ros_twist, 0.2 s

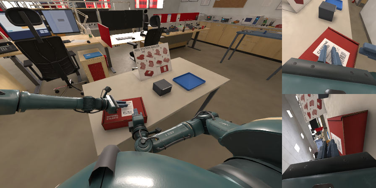R 414 -79 123, 96 -8 -26, -26 1 -97, 13. L 511 -32 99, 25 -81 -54, -95 -30 1, 16. Base. Head -16 43. Camera 109 -23 548, 70 -20 -68, -27 -96 0

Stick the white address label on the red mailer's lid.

right_twist: {linear: {x: 0.039, y: -0.213, z: 0.059}, angular: {x: 0.03, y: 0.52, z: 0.02}}
right_gripper: {position: 0.013}
left_twist: {linear: {x: -0.065, y: 0.006, z: -0.023}, angular: {x: 0.00, y: 0.00, z: 0.00}}
left_gripper: {position: 0.016}
cmd_vel: {linear: {x: 0.000, y: 0.000}, angular: {z: 0.00}}
head: {pan: 0.00, tilt: 0.00}
